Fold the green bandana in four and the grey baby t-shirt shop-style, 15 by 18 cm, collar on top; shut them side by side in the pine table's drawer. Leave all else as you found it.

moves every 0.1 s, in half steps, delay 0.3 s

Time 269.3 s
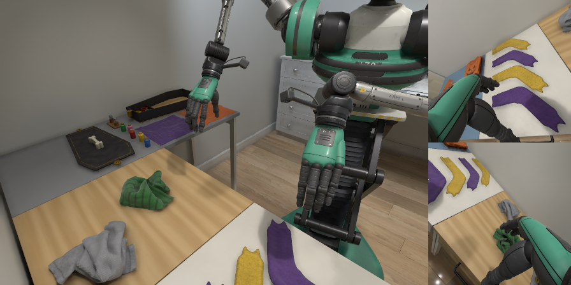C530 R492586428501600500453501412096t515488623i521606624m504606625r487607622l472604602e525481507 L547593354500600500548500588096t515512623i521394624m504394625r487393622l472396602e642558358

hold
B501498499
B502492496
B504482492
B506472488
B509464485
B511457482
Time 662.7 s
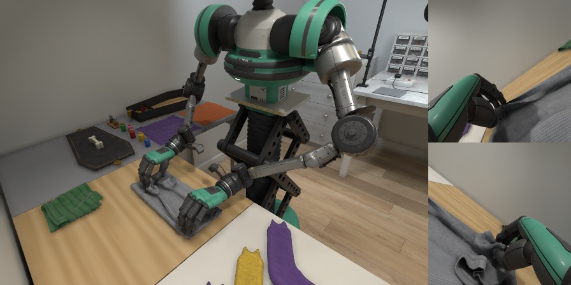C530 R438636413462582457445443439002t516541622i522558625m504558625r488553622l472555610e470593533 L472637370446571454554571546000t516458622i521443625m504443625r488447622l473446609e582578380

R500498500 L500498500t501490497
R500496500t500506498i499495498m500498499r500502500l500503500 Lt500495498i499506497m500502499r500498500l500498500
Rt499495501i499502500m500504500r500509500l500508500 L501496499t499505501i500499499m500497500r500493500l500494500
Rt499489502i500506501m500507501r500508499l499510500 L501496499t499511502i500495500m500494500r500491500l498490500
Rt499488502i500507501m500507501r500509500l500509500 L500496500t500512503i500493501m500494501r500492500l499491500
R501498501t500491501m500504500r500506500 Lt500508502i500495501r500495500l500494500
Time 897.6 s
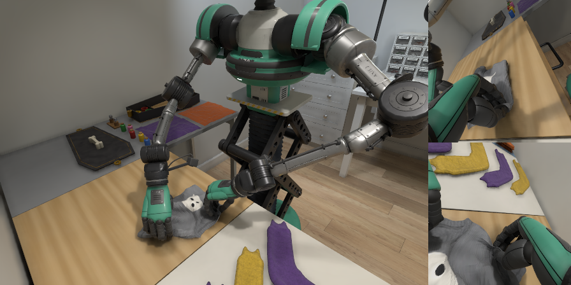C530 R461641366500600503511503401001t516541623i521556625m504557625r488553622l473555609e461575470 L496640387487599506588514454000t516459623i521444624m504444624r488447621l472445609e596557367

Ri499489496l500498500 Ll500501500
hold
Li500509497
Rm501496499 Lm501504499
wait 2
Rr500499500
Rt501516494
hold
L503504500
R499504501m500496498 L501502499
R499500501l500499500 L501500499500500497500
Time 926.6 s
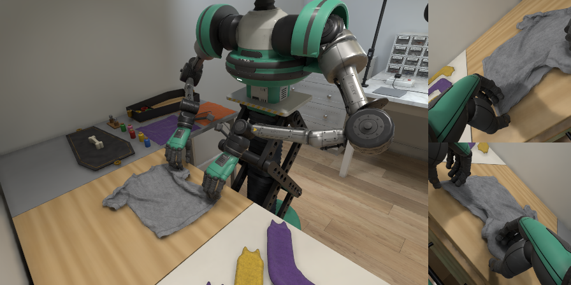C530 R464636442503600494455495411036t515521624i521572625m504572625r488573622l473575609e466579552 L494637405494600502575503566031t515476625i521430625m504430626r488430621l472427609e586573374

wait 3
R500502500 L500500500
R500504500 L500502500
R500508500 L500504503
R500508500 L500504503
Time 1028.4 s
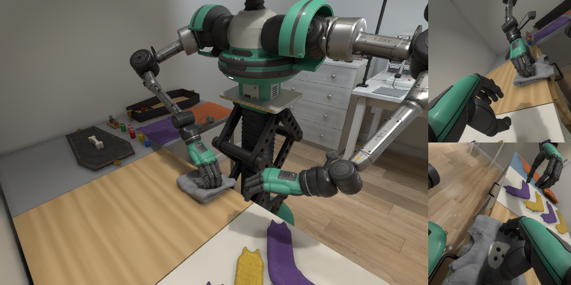C530 R489637421503600497563496422090t515494624i521599625m504599625r488599622l473596606e426555502 L524616370461590519581544461040t515481624i521426625m504426625r487425622l472423609e617532383

R500488500
R499490501t500503500i500496500m500497500r500498500l499497502
R494488506499504499500t500509500i500491500m500492500r500493500l499495502
R487484513499510499500t500512500i500488500m500488500r500489500
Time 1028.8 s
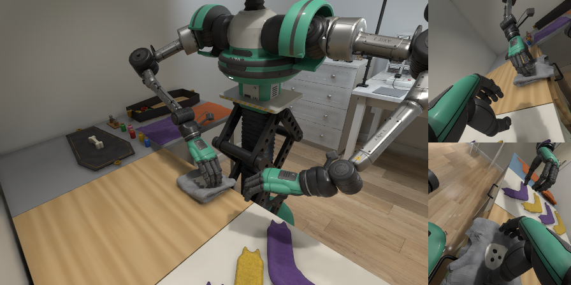C530 R490633421503600497563496422090t515495624i521599625m504599625r488599622l473596606e425553503 L524616370461590519581544461040t515481624i521426625m504426625r487425622l472423609e617532383

R476476522497516497500t500510501i500495501m500497500r500493500
R469470529496520499500t500501500i500498500m500499500r500500499l500497501
R461464535494526497500t500502500i500498500m500499500r500497500
R457462539494530497500t501517499i500490500m500493500
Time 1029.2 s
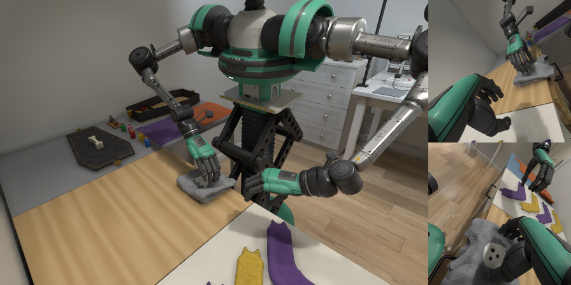C530 R488631422503600496560495421073t515503624i521590625m504591625r488592622l472591608e425553506 L524616370461590519581544461040t515481624i521426625m504426625r487425622l472423609e617532383

R454462539494532497500t500500499i500499500m500498500r500498500
R454468539494530497500t500502500i500497500m500498500r500496500l500497500
R454476539494530497500t500514498i500489499m500492499r500491500l500492500
R454480536494532497500t500504500i500495500m500494500r500496500l500496500
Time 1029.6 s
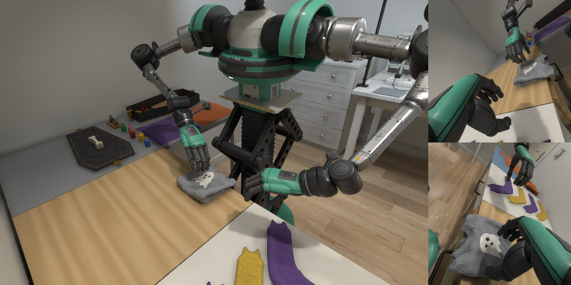C530 R481624428504600492546491412061t515511625i521585626m504588625r488588622l472589609e423552521 L524616370461590519581544461040t515481624i521426625m504426625r487425622l472423609e617532383

R454486536493532499500t500503500i500496500m500491500r500495500l500496500
R452490535492532500500t500498500i500498500m500496500r500495500l500496500
R452492535490532502500m500495500
R452492535490532502500t500511498i500493499r500496500l500496500
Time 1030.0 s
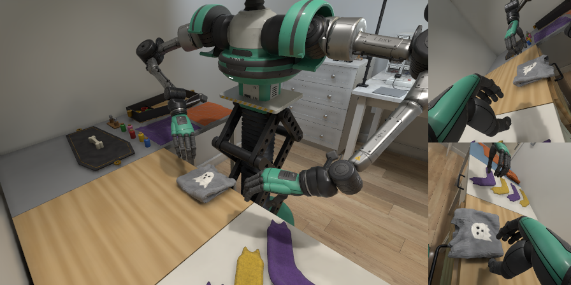C530 R472619436503599487525486404042t515521624i521576625m504581625r488581622l473582609e425550537 L524616370461590519581544461040t515481624i521426625m504426625r487425622l472423609e617532383

R452492535490532502500t501524495i500487498m500494499l500498500
R452492532490534502500t500501500i500499500m500499500
R452494532490534502500t499490502i500506501
R454496530492532500500t499485503i500508501
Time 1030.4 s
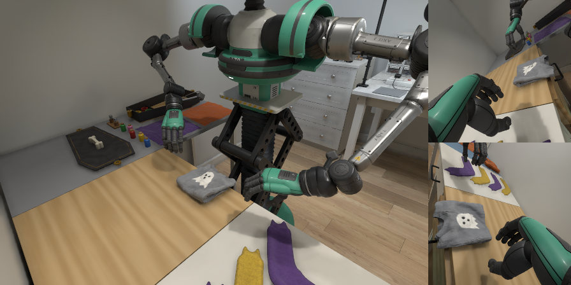C530 R462617442500598480503480402038t515521624i521573625m504575625r488576622l473578609e429547550 L524616371461590519581544461040t515481624i521426625m504426625r487425622l472423609e617532383

R457498528492530500500
R461498523492526500500
R471500519494520500500
R479500513496514501500
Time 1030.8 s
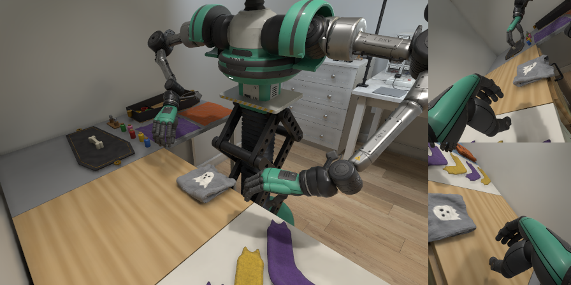C530 R452615448494596474481474405037t515522624i521574625m504574625r488575622l473577609e434543559 L524616371461590519581544461040t515481624i521426625m504426625r487425622l472423609e617532383

R490500507
hold
hold
hold
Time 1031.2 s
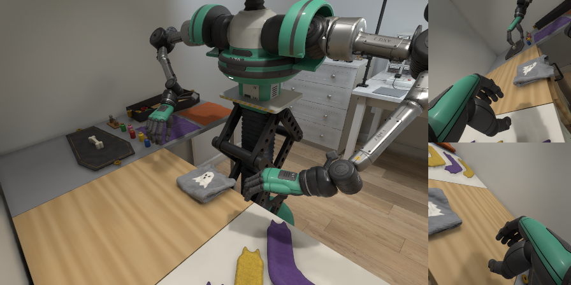C530 R445615452490595471467469411040t515520624i521574625m504574625r488575622l473577609e435541562 L524616371461590519581544461040t515481624i521426625m504426625r487425622l472423609e617532383

B499501500
B494504500
B487508500
B480513500
B473517501
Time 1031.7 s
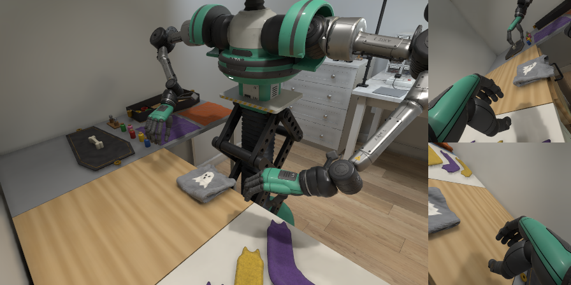C530 R445615453489595471466469411040t515519624i521574625m504574625r488575622l473577609e436540562 L524616370461590519581543461040t515481624i521426625m504426625r487425622l472423609e617532383

B467521501
B462524501
B459527500
B455529501
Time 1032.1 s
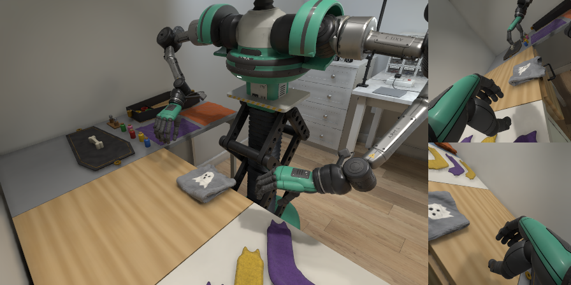C530 R455615454489595471467469411040t515519624i521574625m504574625r488575622l473577609e444540564 L534616373461590519581543461040t515481624i521426625m504426625r487425622l472423609e625532384

B453531501
B451532501
B451532501
B452531501
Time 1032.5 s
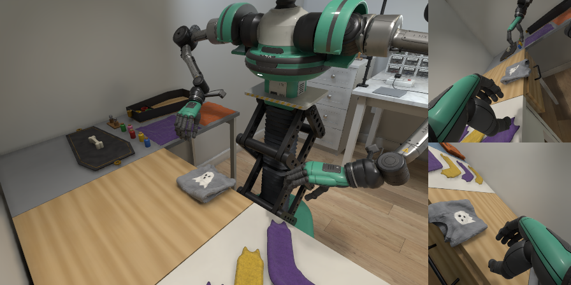C530 R475615458489595471467469411040t515519624i521574625m504574625r488575622l473577609e463540568 L554616376461590519581543461040t515481624i521426625m504426625r487425622l472423609e644532388

B454530501
B457528500
B460526501
B465522501
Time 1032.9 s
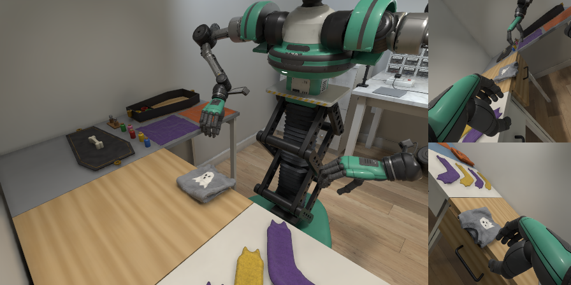C530 R498615463489595471467469411040t515519624i521574625m504574625r488575622l473577609e485540572 L578616381461590519581544461040t515481624i521426625m504426625r487425622l472423609e668532393

B470519501
B477515500
B484511500
B491506500
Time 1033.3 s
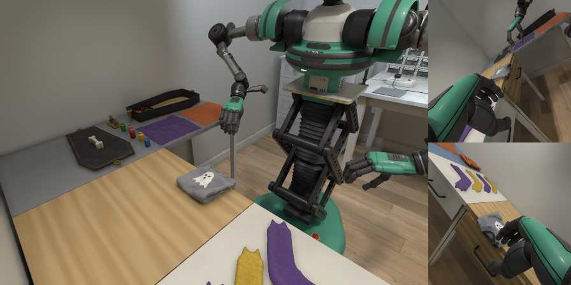C530 R517615466489595471467469411040t515519624i521574625m504574625r488575622l473577609e504540576 L597616385460590519581544461040t515481624i521426625m504426625r487425622l472423609e687532397

hold
hold
hold
hold
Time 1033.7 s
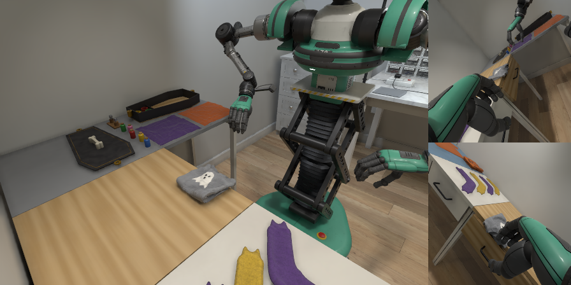C530 R524615468489595471467469411040t515519624i521574625m504574625r488575622l473577609e513540577 L604616386460590519581544461040t515481624i521426625m504426625r487425622l472423609e695532399

hold
E500499
E500488
E500472
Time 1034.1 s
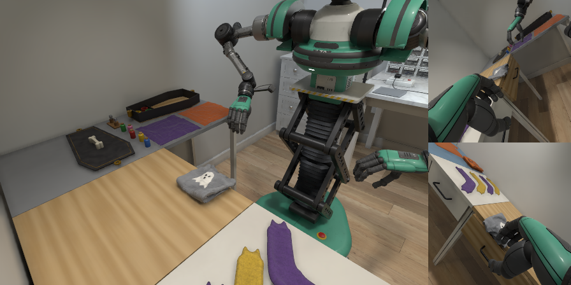C530 R523615467489595471467469411040t515519624i521574625m504574625r488575622l473577609e513540577 L603616386461590519581543461040t515481624i521426625m504426625r487425622l472423609e695532399

E500462
E500467
hold
hold
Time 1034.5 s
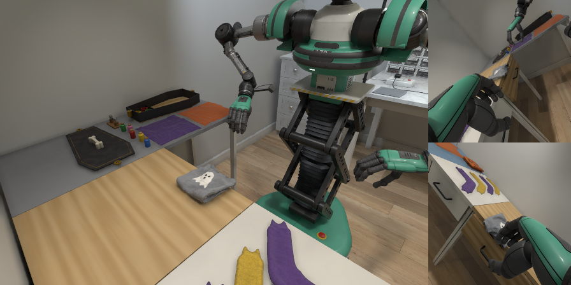C530 R523615468489595471467469411040t515519624i521574625m504574625r488575622l473577609e513540577 L603616386461590519581543461040t515481624i521426625m504426625r487425622l472423609e696532399

hold
hold
hold
hold
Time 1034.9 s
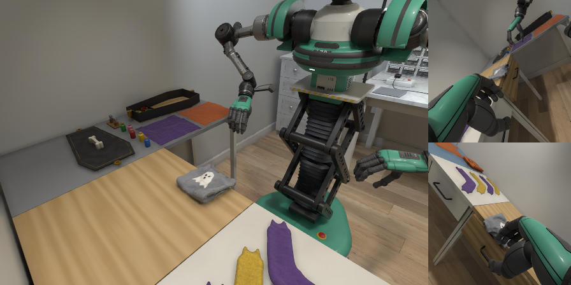C530 R523615468489595471467469411040t515519624i521574625m504574625r488575622l473577609e513540577 L603616386461590519581544461040t515481624i521426625m504426625r487425622l472423609e696532399

R496508501496502501500t500502500i500498500m500498500r500498500l500499500
R489518503493504504500t501505499m500499500l500498500
R482532504487508507500t501509499i500496500m500499500
R476542504483510509500t500499500i500499500
R472552506477512511500t500497500
R468558504475514511500
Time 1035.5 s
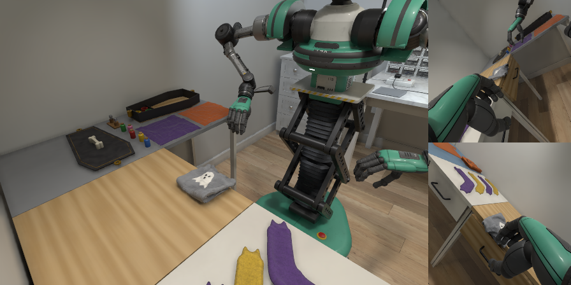C530 R522617468488594469466467412036t515521624i521573625m504573625r488574622l473576609e513541577 L603616386461590519581544461040t515481624i521426625m504426625r487425622l472423609e695532399

R465562502473514513500
R465562499473514513500t500501500i500499500m500499500r500499500l500499500
R467562496475514514500t500504500i500498500
R469562495476516513500t500501500i500499500l500499500
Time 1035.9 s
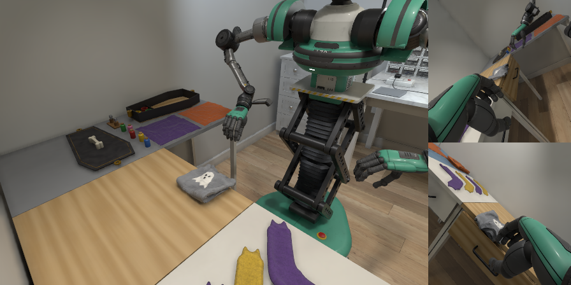C530 R516626468478588457462452421036t515522624i521572625m504573625r488573622l473575609e514548576 L603616386461590519581544461040t515481624i521426625m504426625r487425622l472423609e695532399

R467566490479514513500t500504500i500498500m500499500
R465568487482514513500t500498500i500501500e518570450
R465568485483514514500e521570445
R465566482483514514500e526568439
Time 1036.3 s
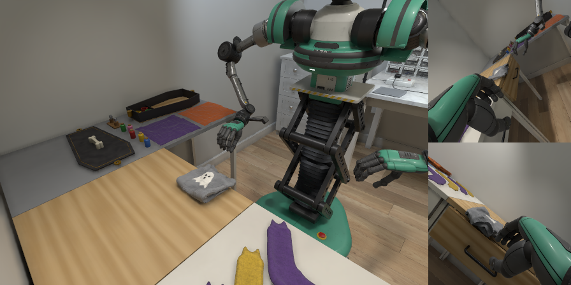C530 R509639467466577445460436435032t515524624i521570625m504572625r488572622l473574609e516561570 L603616386461590519581543461040t515481624i521426625m504426625r487425622l472423609e695532399

R470560482485514513500
R472548480486512511500
R476540482492508506500
R476532482497504503500
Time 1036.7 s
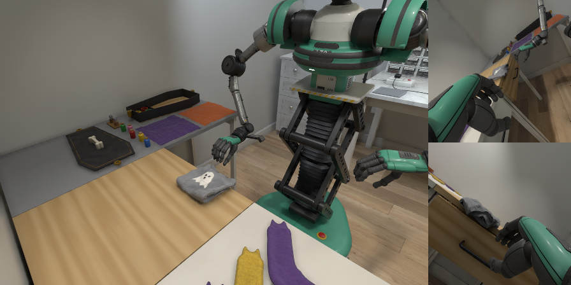C530 R501652464454565440461424448034t515522624i521571625m504571625r488572622l473574609e520576559 L603616386461590519581543461040t515481624i521426625m504426625r487425622l472423609e696532399

R477526483499502501500
R480522483
R484518485
R487512485
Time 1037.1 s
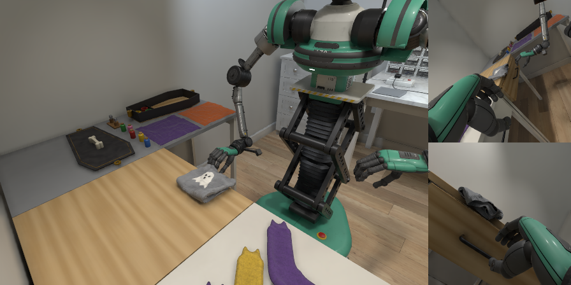C530 R496660460447558438462419456034t515522624i521571625m504571625r488572622l473574609e526584549 L603616386461590519581543461040t515481624i521426625m504426625r487425622l472423609e696532399

R491506489
R494502492
hold
hold
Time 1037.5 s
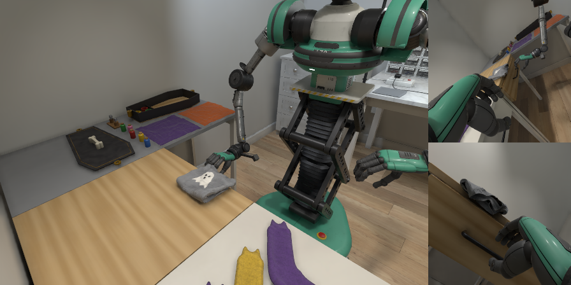C530 R492664456447558438462418456034t515522624i521571625m504571625r488572622l473574609e528587543 L603616386461590519581543461040t515481624i521426625m504426625r487425622l472423609e695532399

hold
R499502499499500501500
R497504497
R494504494
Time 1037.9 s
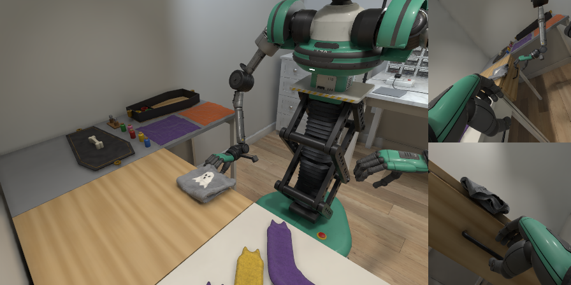C530 R492665455447558438462418456034t515522624i521571625m504571625r488572622l473574609e528588542 L603616386461590519581543461040t515481624i521426625m504426625r487425622l472423609e695532399

R493506493
R491508489
R490510490
R490508490
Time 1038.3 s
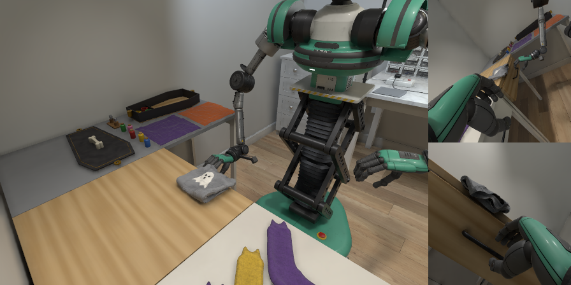C530 R491665454447557438463418457034t515522624i521571625m504571625r488572622l473574609e529588541 L603616386461590519581544461040t515481624i521426625m504426625r487425622l472423609e695532399

R491508492
R494506492
R496504493
hold
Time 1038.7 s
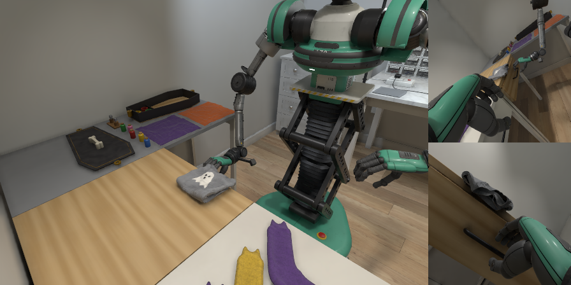C530 R489667452447557438463418457034t515522624i521571625m504571625r488572622l473574609e530589537 L603616386461590519581544461040t515481624i521426625m504426625r487425622l472423609e695532399

hold
hold
Rt500504500i500495500m500496500r500495500l500495500
hold
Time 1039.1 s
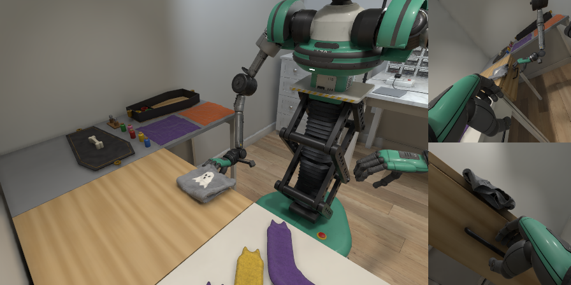C530 R488668451447557438463418457034t515522624i521571625m504571625r488572622l473574609e531590535 L603616386461590519581544461040t515481624i521426625m504426625r487425622l472423609e695532399

Ri500495500m500496500r500495500l500495500
Rt500503500i500495500m500496500r500495500l500495500
Ri500495500m500496500r500495500l500495500
Rt500503500i500495500m500496500r500495500l500495500
Rt500503500i500495500m500496500r500494500l500494500
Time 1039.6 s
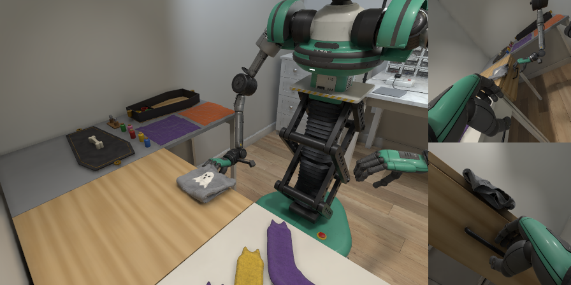C530 R488668451447557438463418457026t515526624i521566625m504567625r488567622l473569609e531590535 L603616386461590519581544461040t515481624i521426625m504426625r487425622l472423609e695532399

Rt500503500i500495500m500496500r500495500l500494500
Rt500503500i500495500m500496500r500494500l500494500
Rt499504500i500495500m500496500r500494500l500494500
Rt499504500i500499499m500496500r500494500l500494500
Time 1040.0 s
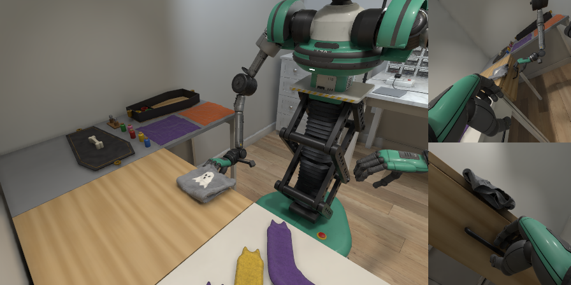C530 R488668451447557438463418457017t516529624i521560625m504561625r488560622l472562609e531590535 L603616386461590519581544461040t515481624i521426625m504426625r487425622l472423609e695532399

Rt500504500i500500499m500495500r500499499
Rt500504500m500495500r500500499
Rt500501500i500499500m500500499r500498499
Rt501512496i500493498m500497498
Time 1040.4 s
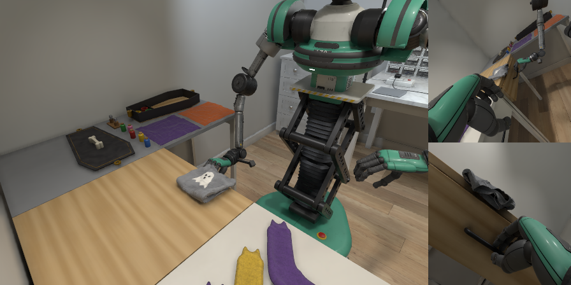C530 R488668451446557438463418457009t515533624i521557625m504557625r488554623l472554610e531590535 L603616386461590519581544461040t515481624i521426625m504426625r487425622l472423609e695532399

Rt503525490i499486495m500493496r500496498
Rt504532484i499482492m501490495r501494497
Rt504531485
Rt504531485i498482492m501489495l500499500
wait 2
R499500501r501495498
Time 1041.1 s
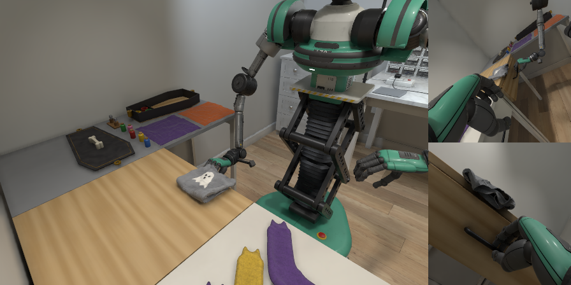C530 R488668451446557438463418457004t516537623i522556625m505556625r488554622l472553609e531590535 L603616386461590519581544461040t515481624i521426625m504426625r487425622l472423609e695532399

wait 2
R501500504
R503500506
R509500508
R514500514t503530485i503481492m500489494
R521502521
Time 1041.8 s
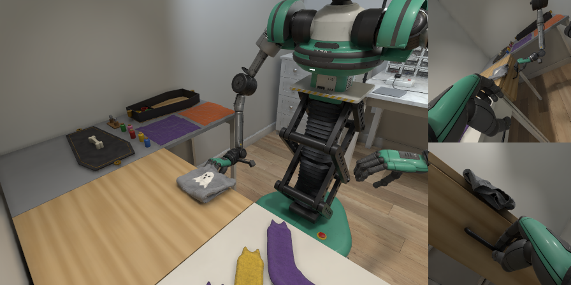C530 R488668451447557438463418457003t515537623i516555625m505555625r488554622l472552609e531590535 L603616386461590519581544461040t515481624i521426625m504426625r487425622l472423609e696532399

R521506521501500499500t503518491i501485494m500490496r500498499l500499500
R524504524t503511495i496489495m500492497l500501500
R526498525501500499500t504513494i496490495m501492497
R530498530t504515493i497488494m501492496
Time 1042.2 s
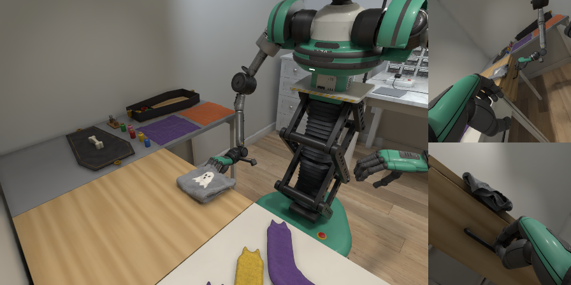C530 R490667454446557438463418457000t514551618i524551624m504554624r488550620l472552609e530590538 L603616386461590519581544461040t515481624i521426625m504426625r487425622l472423609e695532399

R533498532t505516492i498486494m501491496
R537500534t505517491
R537500537501500499500t505515492i501486494m501491496
R538500538t506508496i504490496m501493497r500501501
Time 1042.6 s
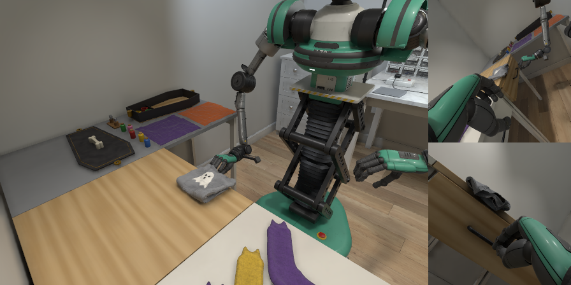C530 R496668459447558439462419456000t513550619i521551624m504553625r488550620l473553609e530589543 L603616386461590519581544461040t515481624i521426625m504426625r487425622l472423609e695532399

R538500538501500499500t503500500i501496499m501495499r499502501
R527500524t501491503i498503502m501498500r499503501
R511500511t501491503m501499500
Rt501492502r500501501
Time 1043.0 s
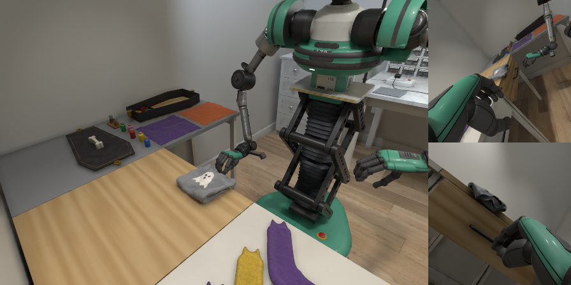C530 R503668466447559439461419455000t514550619i524548624m503552625r488550620l473553609e531588550 L603616386461590519581544461040t515481624i521426625m504426625r487425622l472423609e695532399

Rr500501501
R497498497t500494501i501502501m500502500r500503501l499503500
R494496494t500489501i500510501m500510500r500509500l498509500
R489492489t500484502i500517501m500513500r500514500l500515500
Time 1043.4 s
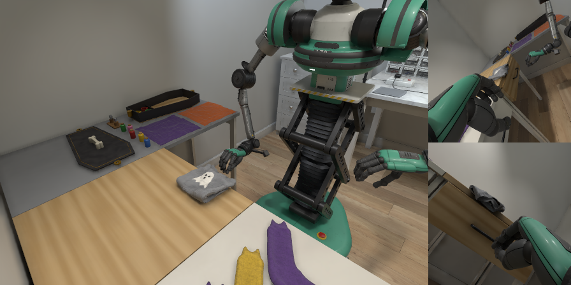C530 R507668470447559439461419455000t514543621i522552626m504551626r487553621l473553609e532588552 L603616386461590519581544461040t515481624i521426625m504426625r487425622l472423609e695532399

R484490485499500501500t500486501i499516500m500513499r500510499l500512500
R479488479t501492501i499509498m500510500r500509500l500508500
R477488478499500501500i499504498l501506500
R474488478
